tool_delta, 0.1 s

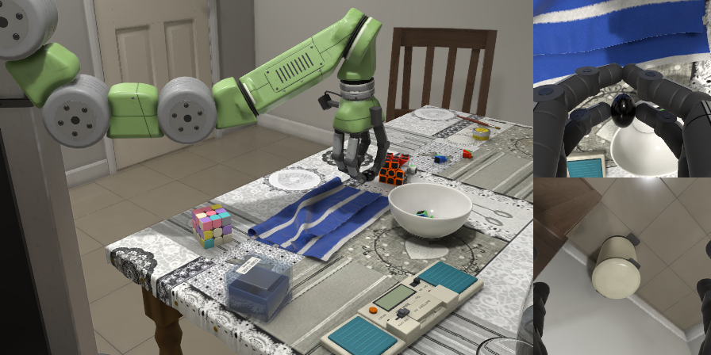R -565 340 276, 0 100 0, 100 0 3, 126, tips 18 -74 147, 18 74 147, -18 74 147, -18 -74 147. L 171 407 934, 10 99 6, 76 -11 64, 0, tips 18 6 146, 18 -7 146, -18 -16 147, -18 19 146. Camera 517, -1 41 91, 100 1 0

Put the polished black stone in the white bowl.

R500500500500500500500 L452528504496489503500t500498499i500503499m500505498r500495498
